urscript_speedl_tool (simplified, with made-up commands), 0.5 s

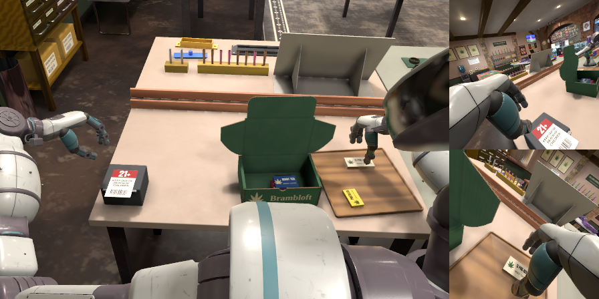R 481 813 978, 1 100 4, -14 -4 99, 80, tips 22 7 153, 30 108 155, 6 108 154. L -349 711 839, 45 88 14, -41 34 -84, 32, tips 21 -32 153, 30 -84 155, 6 -84 154. Base. Camera 1686, 2 65 76, 100 -3 0

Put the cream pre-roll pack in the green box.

right: speedl(in_tool([-0.028, 0.027, 0.005, 0.06, 0.02, 0.14]), a=5)
right: rq_move(83)
right: set_thumb([0.000, 0.000, 0.000])
right: set_index([0.000, 0.000, 0.000])
right: set_middle([0.000, 0.000, 0.000])
left: speedl(in_tool([0.000, 0.000, 0.000, 0.00, 0.00, 0.00]), a=5)
left: rq_move(187)
left: set_thumb([0.000, 0.000, 0.000])
left: set_index([0.000, 0.000, 0.000])
left: set_middle([0.000, 0.000, 0.000])
set_base([0.000, 0.000, 0.000])
